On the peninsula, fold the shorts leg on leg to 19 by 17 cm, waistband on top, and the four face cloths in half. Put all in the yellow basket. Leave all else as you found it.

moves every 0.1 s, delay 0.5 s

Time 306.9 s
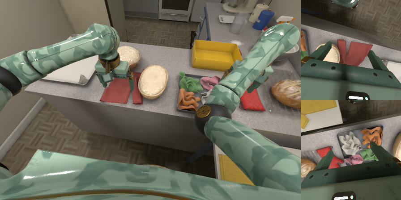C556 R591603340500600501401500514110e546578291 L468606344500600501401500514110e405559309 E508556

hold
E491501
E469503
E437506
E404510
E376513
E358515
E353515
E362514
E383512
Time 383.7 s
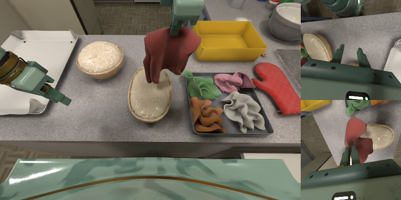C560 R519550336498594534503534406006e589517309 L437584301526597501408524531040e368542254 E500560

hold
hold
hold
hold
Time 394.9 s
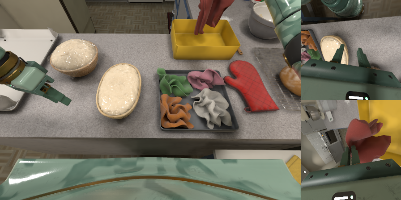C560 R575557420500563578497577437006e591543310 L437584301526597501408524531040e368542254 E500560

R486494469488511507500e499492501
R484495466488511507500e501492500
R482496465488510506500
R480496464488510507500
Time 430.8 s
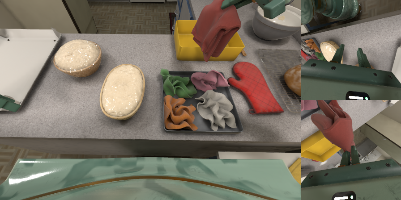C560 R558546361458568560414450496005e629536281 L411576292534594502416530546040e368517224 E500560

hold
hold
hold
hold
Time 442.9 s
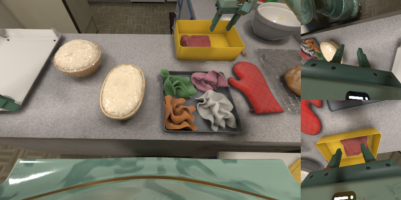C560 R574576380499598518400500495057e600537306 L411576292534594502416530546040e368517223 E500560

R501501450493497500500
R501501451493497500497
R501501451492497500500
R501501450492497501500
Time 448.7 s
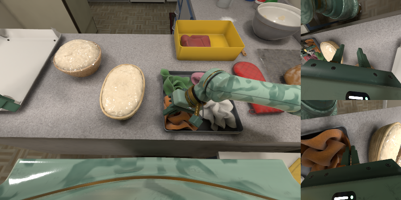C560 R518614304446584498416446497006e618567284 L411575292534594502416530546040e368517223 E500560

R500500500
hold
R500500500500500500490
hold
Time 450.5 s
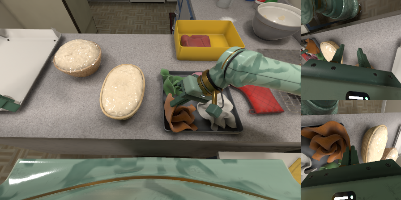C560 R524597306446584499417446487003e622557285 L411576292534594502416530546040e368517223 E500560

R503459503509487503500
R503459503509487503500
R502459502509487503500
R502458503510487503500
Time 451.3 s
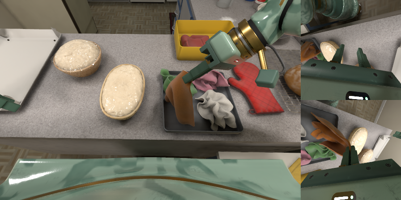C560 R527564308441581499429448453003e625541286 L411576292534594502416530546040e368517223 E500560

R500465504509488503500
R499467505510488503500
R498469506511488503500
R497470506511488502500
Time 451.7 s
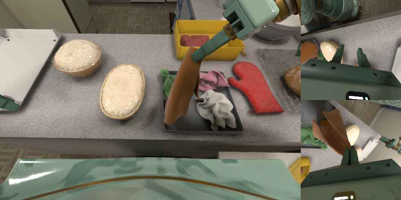C560 R528547309438579499442453433003e624535287 L411576292534594502416530546040e368517223 E500560

R497470507511488502500
R496471509511489502500
R496472510511489502500
R495473511511489502500
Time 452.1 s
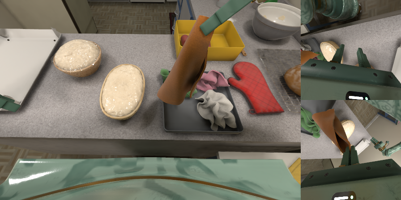C560 R528532311435576498457461418003e622529290 L411576292534594502416530546040e368517223 E500560

R494474511511489503500
R493475512510488503500
R493476513511488502500
R492477514511489502500
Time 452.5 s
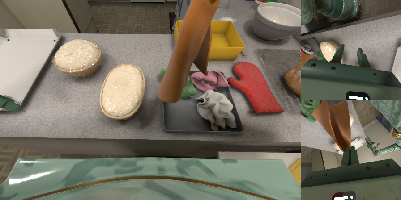C560 R526520314433574499473474407003e617525294 L411576292534594502416530546040e368517223 E500560

R492479512510490502500
R495487507507493502500
hold
hold
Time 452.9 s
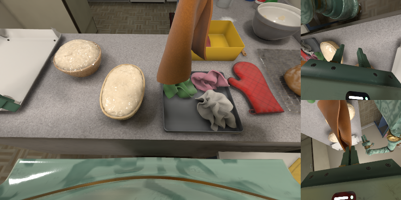C560 R524509319431572498491488401003e610521299 L411575292534594502416530546040e368517223 E500560

hold
R500500500
hold
hold
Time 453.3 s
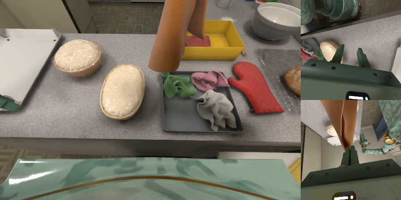C560 R521502324429571497504500400003e604517303 L411576292534594502416530546040e368517223 E500560

hold
hold
hold
hold
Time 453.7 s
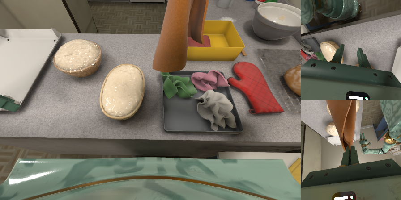C560 R521502324429570498503500400003e604517303 L411576292534594502416530546040e368517223 E500560

hold
hold
hold
hold
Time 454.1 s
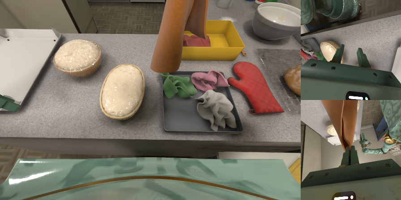C560 R521502324429570498503500400003e604517303 L411575292534594502416530546040e368517223 E500560

hold
hold
hold
hold
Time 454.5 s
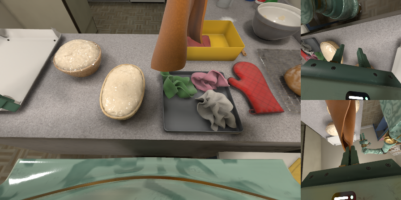C560 R521502324429570498503500400003e604517303 L411576292534594502416530546040e368517223 E500560

hold
hold
hold
hold
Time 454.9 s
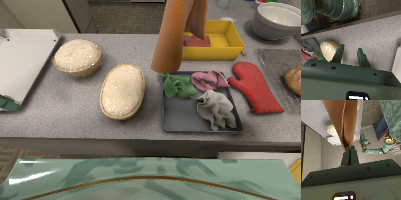C560 R521502324429570498503500400003e604517303 L411576292534594502416530546040e368517223 E500560

hold
hold
hold
hold
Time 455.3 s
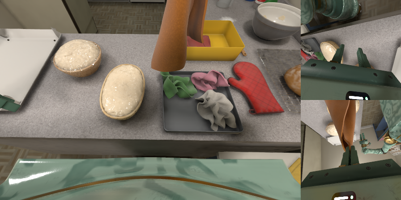C560 R521502324429570498503500400003e604517303 L411576292534594502416530546040e368517223 E500560

hold
hold
hold
hold
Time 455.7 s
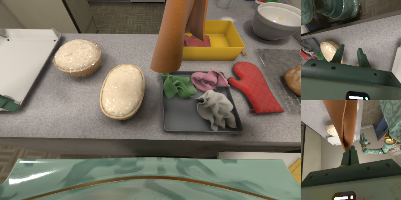C560 R521502324429570498503500400003e604517303 L411576292534594502416530546040e368517223 E500560

B500502500
B499506500
B498512500
B497518499
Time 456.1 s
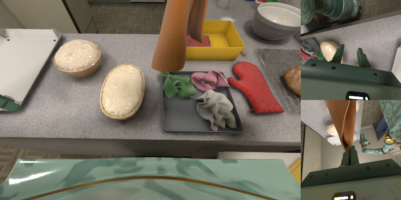C560 R521502324429570498503500400003e604517303 L411576292534594502416530546040e368517223 E500560

B496523499
B496528499
B495533499
B494538499
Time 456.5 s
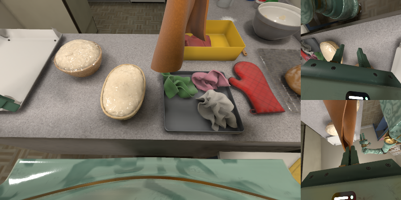C560 R521502324429570498503500400003e604517303 L411575292534594502416529546040e368517223 E500560

B494542499
B493545499
B493547499
B492549499
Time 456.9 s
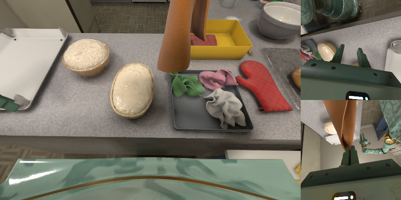C560 R521502324429570498503500400003e605517303 L411575292534594502416529546040e370517224 E500560

B492550499
B492550499
B493550499
B493549498
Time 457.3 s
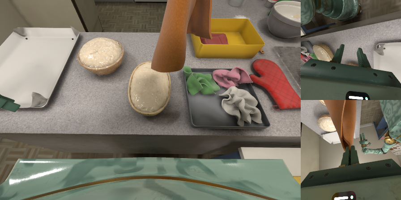C560 R521502324429571498503500400003e606517303 L411576292534594502416530546040e371516224 E500560

B493547498
B493544499
B493542499
B494538499
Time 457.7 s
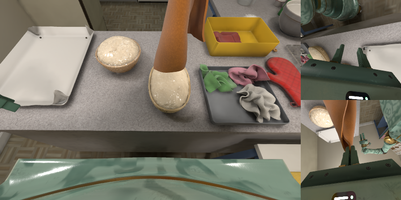C560 R521502324429570498503500400003e606517303 L411576292534594502416530546040e371517224 E500560

B495533499
B496528500
B496524500
B497518500
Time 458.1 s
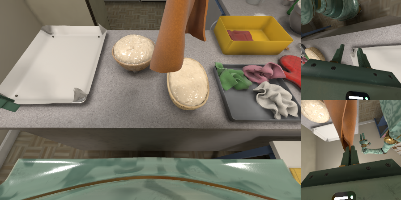C560 R521502324429571498503500400003e606517303 L411576292534594502416530546040e371517224 E500560

B498512499
hold
hold
hold
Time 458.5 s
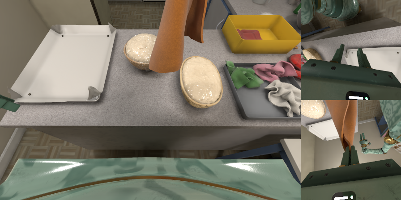C560 R521502324429571498503500400003e605517303 L411576292534594502416530546040e370517224 E500560

hold
hold
R497500502 L508499505505502496500
R496501505 L518499511511504493503
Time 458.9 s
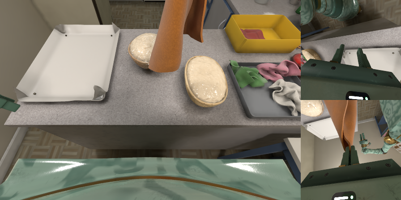C560 R521502324429571498503500400003e604517303 L411576292534594502417530546040e369517223 E500560

R495501506 L522499514514505492500
R495501505 L522498513514504492500
R495500506 L522497513514504491500
R495500506 L521498513513504491500
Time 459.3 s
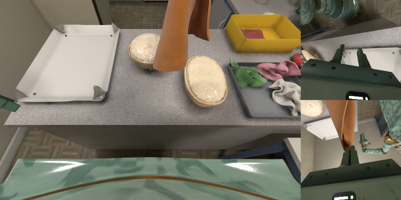C560 R521502324429571498503500400003e604517303 L412576293535594502417530547040e368517223 E500560

R495501506 L521498513513505491500
R495501506 L522498513514505491503
R495501506500499500500 L522497513514504491500
R495501505 L521497512514504491500
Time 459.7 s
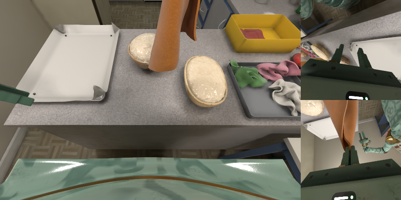C560 R519503326429571497503500400003e602517304 L421575298546587517424529558043e368519222 E500560

R495501505 L521497512514505492500
R495501506 L521497512514505492500
R495501506 L521497512514504491500
R494501506 L521497512513504491503
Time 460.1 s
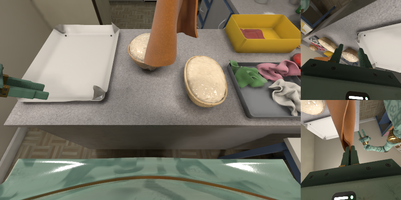C560 R517503329429571497503500400003e599517305 L430575304558576529432526568046e367522223 E500560

R494500505 L521497512513504491500
R495500506 L521496512514505491500
R495500506 L521496511514505491500
R495501505501499500500 L519497510512504492500
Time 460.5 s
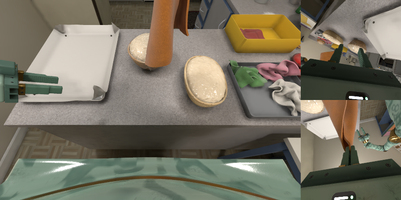C560 R515504332429571497504500400003e597517307 L438573309569562538440519577046e366525226 E500560

L512498506508502495500
hold
R500499499
hold
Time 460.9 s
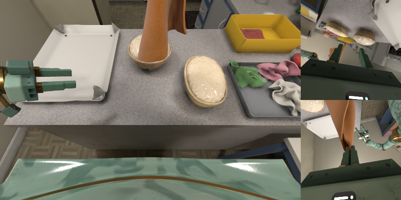C560 R512504334429571497504500400003e594517308 L447572315579544543447510584049e365530231 E500560

L500500500
hold
hold
R499500500 L505498501503501498500
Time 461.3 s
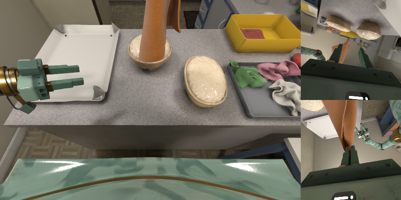C560 R511505335429571497505500400003e592517308 L452572317582535545450505587049e365533236 E500560

R497500503 L514497506508503495500e501509514
R497500504 L514498508509503495500e501509515
R498500503 Le501507507
hold
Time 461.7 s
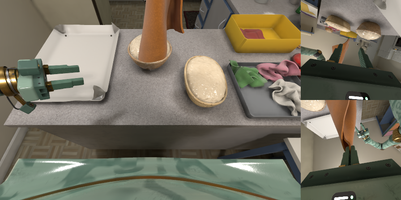C560 R511505336429571497505500400003e592517308 L452572317582535545450506587049e365533236 E500560

hold
hold
hold
hold
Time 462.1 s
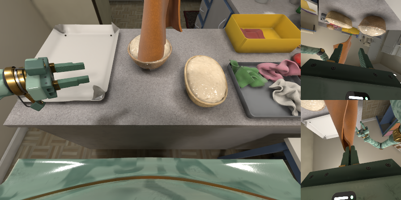C560 R510505337429571496505500400003e591517308 L456571319585527545453500588049e365536239 E500560

hold
hold
hold
hold
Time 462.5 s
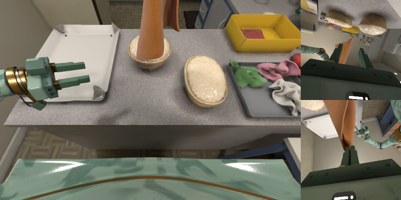C560 R510505337429571497505500400003e591517309 L456571319585526545453500588049e365537240 E500560

hold
hold
hold
hold
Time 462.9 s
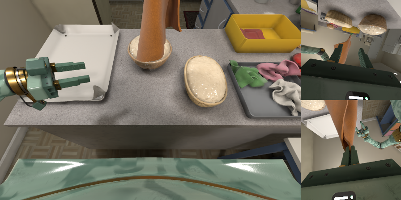C560 R510505337429571497505500400003e591517309 L456571319585526545453500588049e365537240 E500560

hold
hold
hold
hold
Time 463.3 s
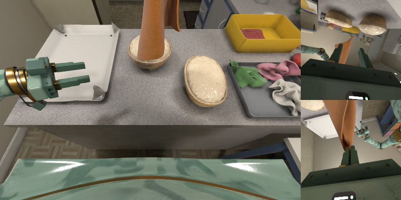C560 R510505337429571497505500400003e591517309 L456571319585526545453500588049e365537240 E500560

hold
hold
hold
hold
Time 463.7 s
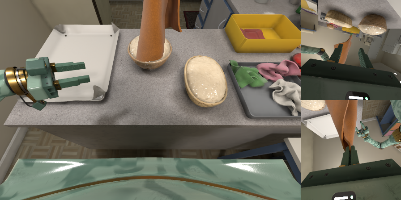C560 R510505337429571497505500400003e591517309 L456571319585526545453500588049e365537240 E500560

hold
hold
hold
hold
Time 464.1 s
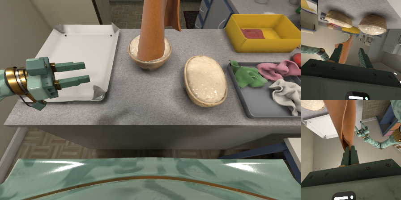C560 R510505337429571497505500400003e591517309 L456571319585526545453500588049e365537240 E500560

hold
hold
hold
hold
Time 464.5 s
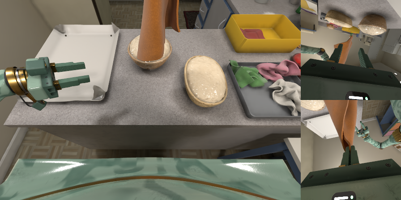C560 R510505337429571497505500400003e591517309 L456571319585526545453500588049e365537240 E500560

hold
hold
hold
hold
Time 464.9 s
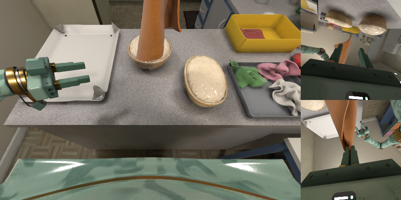C560 R510505337429571497505500400003e591517309 L456571319585526545453500588049e365537240 E500560

hold
hold
hold
hold
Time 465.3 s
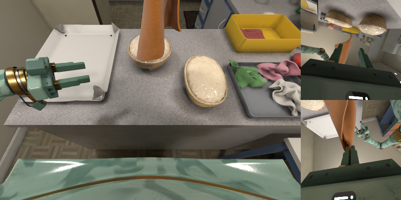C560 R510505337429571497505500400003e591517309 L456571319585526545453500588049e365537240 E500560

hold
hold
hold
hold
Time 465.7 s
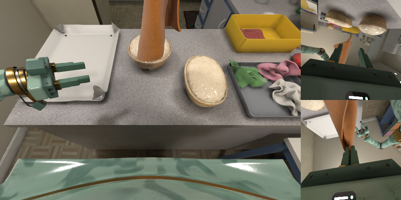C560 R510505337429571497505500400003e591517309 L456571319585526545453500588049e365537240 E500560

hold
hold
hold
hold
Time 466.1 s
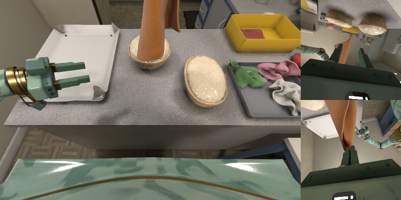C560 R510505337429571497505500400003e591517309 L456571319585526545453500588049e365537240 E500560

hold
hold
hold
R499502501498505498500
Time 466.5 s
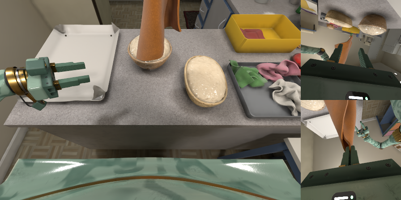C560 R510505337429571497505500400003e591517309 L456571319585526545453500588049e365537240 E500560

R498504501495510496500
R497505501494512496500
R497505501494511496500
R497505502494512496500
R497505502494512496500
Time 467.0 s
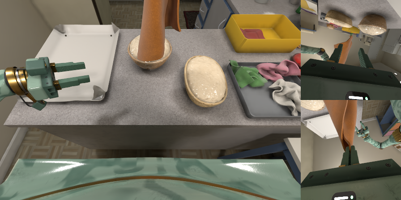C560 R510505337429571497505500400003e591517309 L456571319585526545453500588049e365537240 E500560

R497505501494512496500
R497505500494512495500
R497505501494513495500
R497505501494513496500
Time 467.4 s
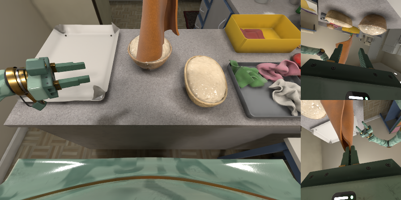C560 R509507338433575501489492401003e591515308 L456571319585526545453500588049e365537240 E500560

R498505501494512496500
R498505501494512496500
R497505501494512496500
R497505500494512496500
